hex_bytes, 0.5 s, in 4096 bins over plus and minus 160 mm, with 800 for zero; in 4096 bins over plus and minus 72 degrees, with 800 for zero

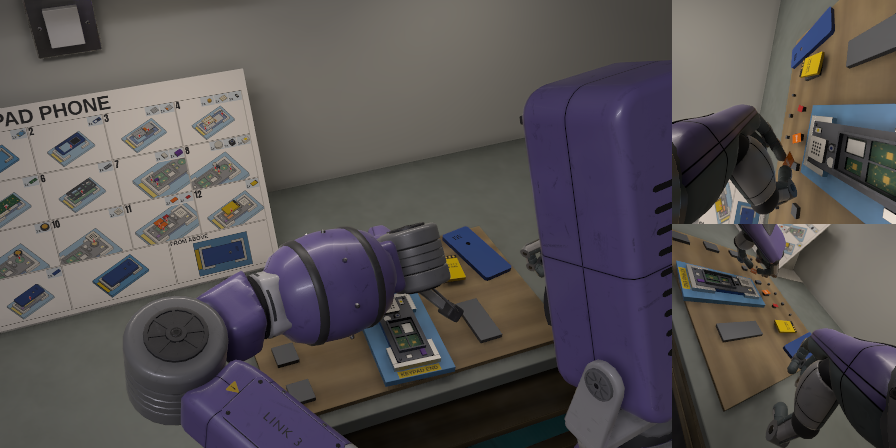R 322 717 744, 0 100 0, -82 0 57, 26, tips 16 18 106, 16 76 107, 6 43 74, -10 41 66. L 37 714 738, -51 84 18, -31 2 -95, 2, tips 18 -33 107, 19 -57 109, 6 -43 68, -10 -41 61. Base. Camera 761, 0 63 78, 100 0 0

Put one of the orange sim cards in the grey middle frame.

800800800800800800BAE80080080080080080080080080080080080092F96673758B7F2420FFF800800800800800800800800800800800800800800800
